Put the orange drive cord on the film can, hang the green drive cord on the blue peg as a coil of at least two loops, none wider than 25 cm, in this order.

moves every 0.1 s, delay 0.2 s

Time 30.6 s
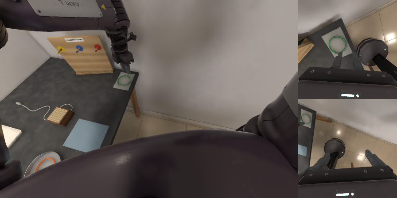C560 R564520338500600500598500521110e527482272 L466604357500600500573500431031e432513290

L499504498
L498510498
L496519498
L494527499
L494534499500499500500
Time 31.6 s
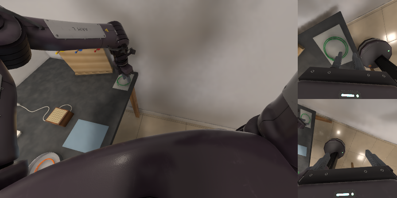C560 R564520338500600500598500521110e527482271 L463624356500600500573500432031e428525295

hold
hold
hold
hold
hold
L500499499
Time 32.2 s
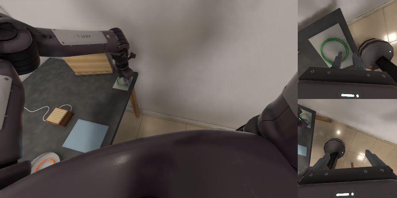C560 R564519338500600500598500521110e527482272 L463629356500600500573500432031e427529296

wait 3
L500501498
L500502498
L499503499
L499504499
L499504499
L500504499
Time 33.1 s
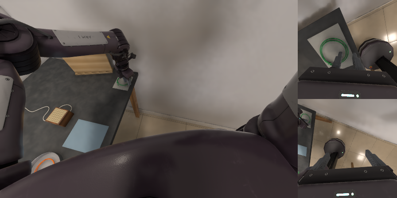C560 R564519338500600500598500521110e527482272 L463630356500600500573500432031e427530296

L500504499
L499504498
L499504498
L500499499
hold
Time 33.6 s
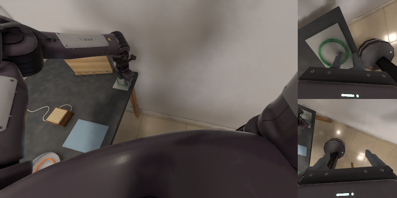C560 R564519338500600500598500521110e527482272 L463632357500600500573500432031e427531297

hold
hold
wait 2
L499499498500500500469
hold
hold
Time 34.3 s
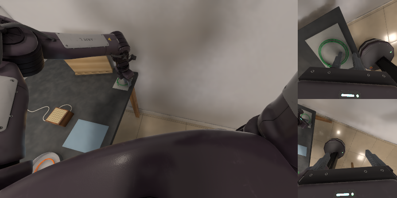C560 R564519338500600500598500521110e527482272 L463632357500600500573500432031e427531297

hold
hold
hold
L500500499
hold
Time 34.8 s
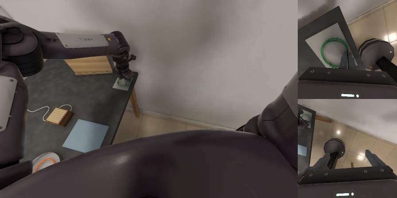C560 R564519338500600500598500521110e527482272 L463632356500600500573500432002e427531297

hold
L500496499
L500492499
L500484499
L499478499501499500500
L498472499503496500500
L497470498506492500500
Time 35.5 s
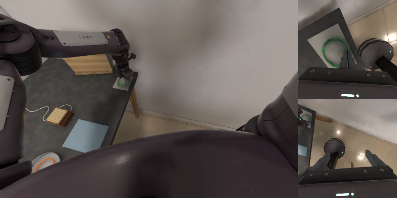C560 R564520338500600500598500521110e527482271 L463629356500600500573500432002e427529296

L495470499508489501500
L492471499510487501500e484483488
L489472498511486500500
L487474497512485499500
L485476497512485498500
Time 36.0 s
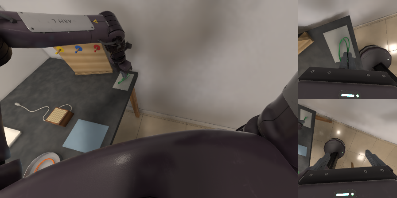C560 R564520338500600500598500521110e527482272 L461613357498599512583508445002e419520291

L482478496512485498500
L480479496512486498500
L478481495512486497500
L477482495512486496500e476496479
L476484495512486496500e477497479
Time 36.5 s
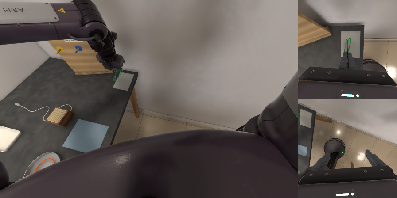C560 R564520338500600500598500521110e527482272 L454602356495595532594514470002e405515281

L476484495512486495500e477501479
L476485495512487495500e476504478
L475487496513488494500e476507477
L474488497513488494500e477508476
L474489497513488493500e479511477
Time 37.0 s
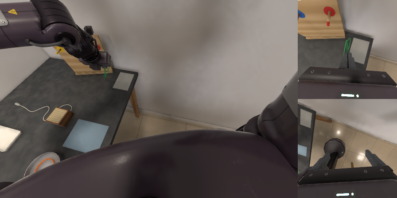C560 R564519338500600500598500521110e527482272 L439592353492585553600508502002e391515269

L475491498513488492500e479513476
L476492499513488492500
L478492500513489492500
L479492501513490491500
L480493503514491491500
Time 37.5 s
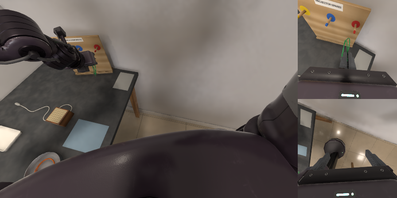C560 R564519338500600500598500521110e528482272 L427587353489572568597493523002e379521255

L482494505514491490500
L484494506513491490500
L487495508513492490500e491523486
L490495510514493489500e493520489
L492496510513494490500e496513493
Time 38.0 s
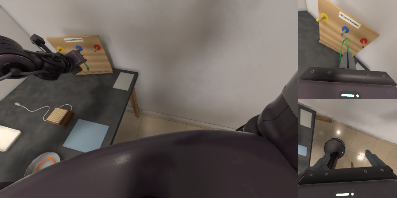C560 R564519338500600500598500521110e528482272 L414583355487554583587466536002e372531244

L495496509511495492500e498509496
L497497507508497494500
L499498504505498496500
hold
hold
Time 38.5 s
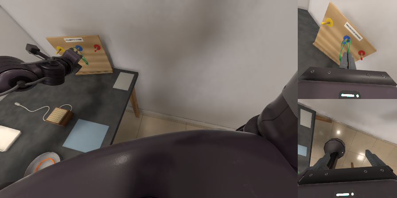C560 R564519338500600500598500521110e528482272 L410581361485537591575444535002e369538239

hold
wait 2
L502498500
hold
L502499500
hold
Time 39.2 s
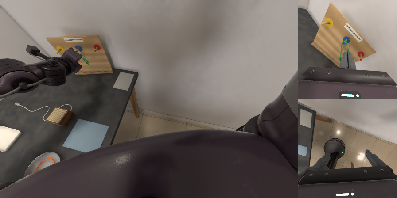C560 R564519338500600500598500521110e528482272 L410581361485536592574442535002e369539239

hold
L501498496
L501498493500499501500
L501497488501498503500
L501496484502497505500
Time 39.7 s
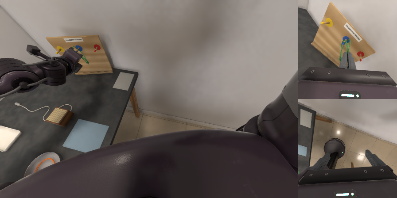C560 R564519338500600500598500521110e528482272 L410581361485536592574442535002e369539239

L501497485502495508500
L501499488502493510500e501502511
L502503494503491512500e503506521
L502506499503490514500e506507529
L501506502504489514500e508504533
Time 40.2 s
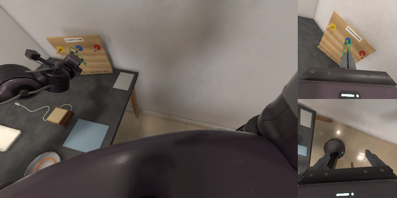C560 R564519338500600500598500521110e528482272 L410580355476532592577449538002e369540239

L501505503504489514500e512499536
L502505502503491514500e514495535
L502503502503492512500e514495530
L501502501502494508500
L501502499501496505500
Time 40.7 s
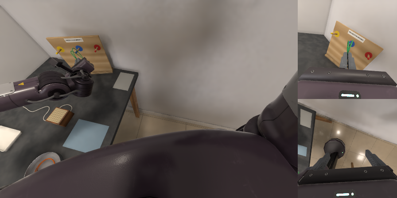C560 R564520338500600500598500521110e528482272 L410584355453517586579466550002e374541255

hold
hold
hold
hold
hold
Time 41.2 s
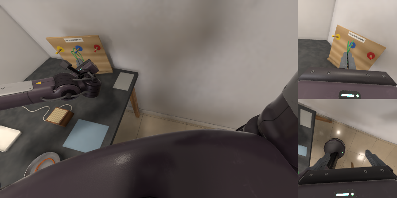C560 R564519338500600500598500521110e528482272 L411584356445509583579473556002e377540261

L500500499
L499500499
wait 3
L501500497
L501500495
L500499492
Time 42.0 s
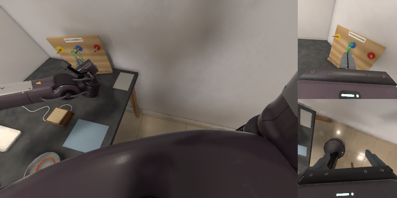C560 R564519338500600500598500521110e528482272 L410585356445509583579473556002e377540261

L499499489
L497500488
L495501489
L493503492
L492503495
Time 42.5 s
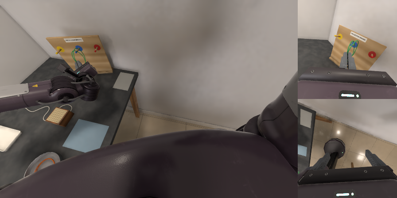C560 R564519338500600500598500521110e528482272 L410585352445509583579473555002e376538259

L494502497
L496501498
L498500499
hold
hold
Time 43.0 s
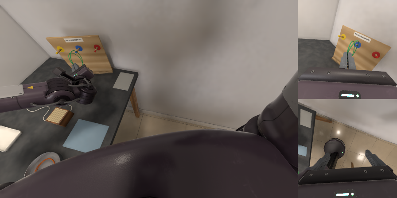C560 R564520338500600500598500521110e528482272 L406587349445509583579473555002e376534257

hold
L500499499499501500500
L500499499497503500500
L499499498494505500500
L498499498490507501500
L496499498488510501500
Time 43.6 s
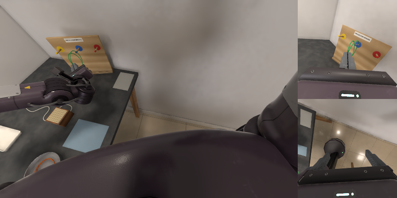C560 R564520338500600500598500521110e528482272 L406587349446511584580474554002e375533256

L496499498487512501500e494489470
L496498499488513502500e491501465
L497499499489514503500e489515462
L498497500491515504500e490524465
L497496501492516505500
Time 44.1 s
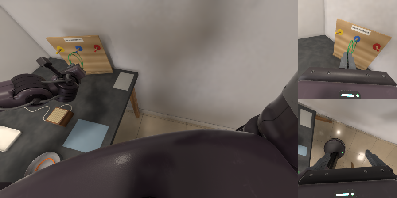C560 R564519338500600500598500521110e528482272 L404586349463529588590487542002e371531240

L496497501493517505500e495524473
L498496501494517505500e497522478
L497497501494517506500e499516483
L497497502495517507500
L498497503497517507500
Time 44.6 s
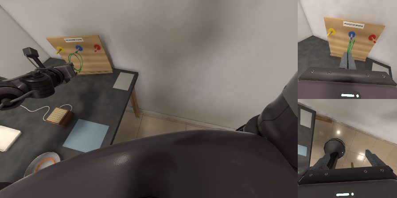C560 R564519339500600500598500521110e528482272 L402585350487540591599499515002e367544223

L498496503498517507500
L498496503498517507500
L498496503498517507500
L498497503499517507500
L498497503499517507500
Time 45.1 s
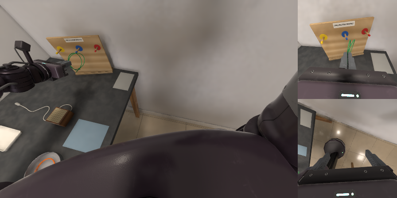C560 R564519339500600500598500521110e528482272 L400584352510546588598513482002e368547219

L498496503499517507500
L498496504500517507500
L498497504501517507500
L498497504501517506500
L498496504501516505500
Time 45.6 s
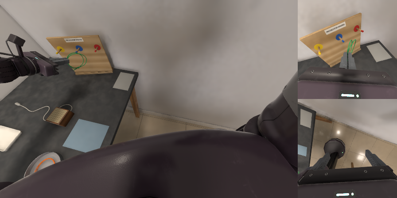C560 R564519339500600500598500521110e528482272 L398583354532550581584525452002e368544222

L499496503501514504500
L500498502500509503500
L500498501500505502500
hold
L501499499500501500500
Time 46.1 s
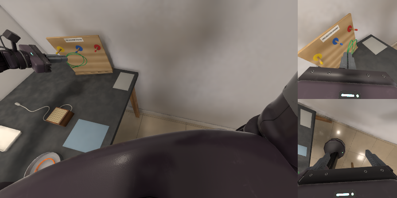C560 R564519338500600500598500521110e528482272 L397581356548552571566532432002e368540229

hold
hold
L501499499
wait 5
L502499499
hold
hold
hold
hold
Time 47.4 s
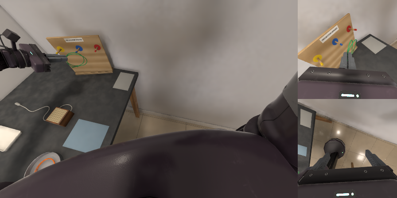C560 R564519338500600500598500521110e528482272 L397581357549552570564532431002e368540230

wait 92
L500498501
L499498504
L499498509
L498498514
L496497518
L496498520
L497499520
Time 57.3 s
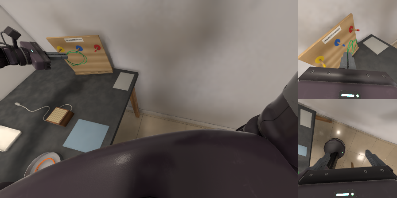C560 R564519338500600500598500521110e528482272 L395581361549552570564532431002e369538234

L498501519
L499501516
L500503513
L500506509
L500507506
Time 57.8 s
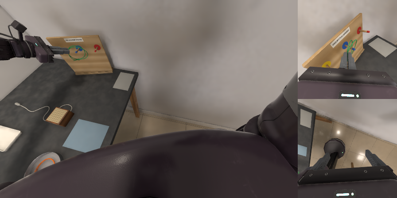C560 R564519338500600500598500521110e528482272 L393581372549552570564532430002e371536245

L501507502
L501506500500500500513
L502504499
L502502498
hold
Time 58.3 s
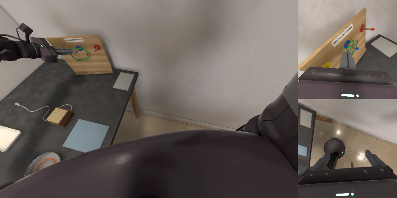C560 R564519338500600500598500521110e528482272 L393586375549552570564532431002e372537249

hold
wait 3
L501499499500500500525
L502500499
L503501498
L503501497
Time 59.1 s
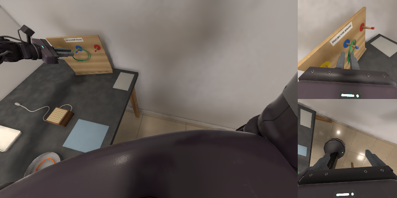C560 R564519338500600500598500521110e528482272 L393586375549552570564532430015e372538248

L502500495
L502499494
L500497491
L497494488
L494490482
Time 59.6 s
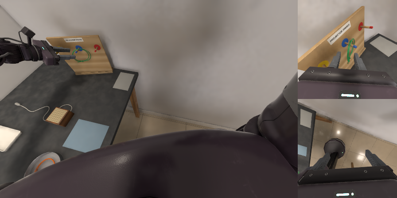C560 R564519338500600500598500521110e528482272 L394587373549552570564532430040e371538247

L491487475
L489484468
L488483464
L489485466
L492487471
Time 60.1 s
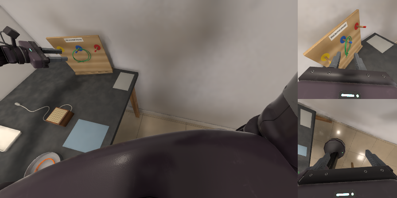C560 R564519338500600500598500521110e528482272 L389582362549552570564532431040e369539235

L495490480
L497494488
L500497494
hold
hold
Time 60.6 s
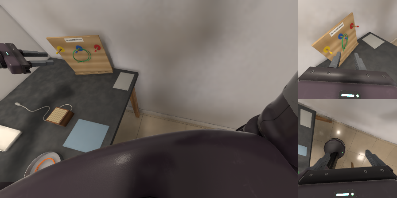C560 R564519339500600500598500521110e528482272 L384576349549552570564532431040e368543224

hold
hold
hold
hold
hold
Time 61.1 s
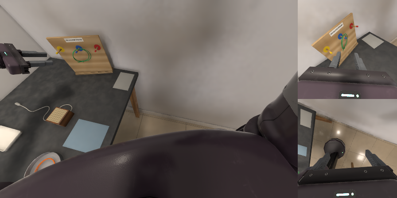C560 R564519338500600500598500521110e528482272 L384576349549552570564532430040e368543223

hold
hold
hold
hold
hold
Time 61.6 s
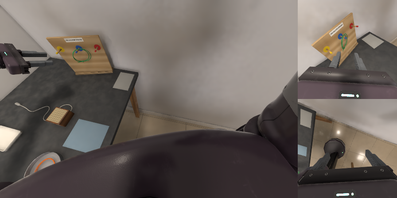C560 R564519338500600500598500521110e528482272 L384576349549552570564532430040e368543224

done
